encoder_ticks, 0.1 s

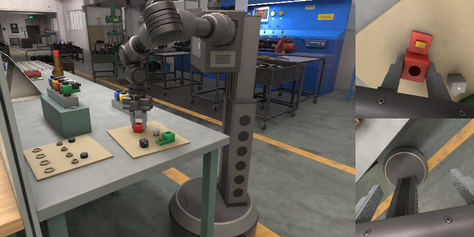R joints 127 34 -85 142 -78 38 -156, 334 -194 1163, 0 0 -100, 0 -100 0, 110. L joints 98 49 -121 119 -65 -7 47, 430 337 884, 0 0 -100, -94 34 0, 35. Torso joints 761. Base. Camera 394 1306 1253, -12 -94 -33, -99 13 0
3494,2429,1075,3666,1155,2482,273,110,3163,2604,672,3401,1303,1968,2587,35,761,0,0,2048

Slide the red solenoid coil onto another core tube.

3494,2429,1075,3666,1155,2482,273,110,3167,2605,674,3403,1300,1971,2589,26,761,0,0,2048
